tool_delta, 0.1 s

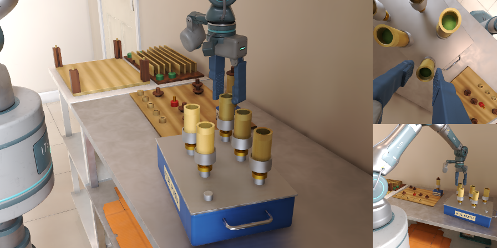R 77 364 939, 0 100 1, -72 0 69, 47. Base. Camera 572, 0 43 90, 100 1 0

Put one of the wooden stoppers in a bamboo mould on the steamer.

R495509474 B500500500
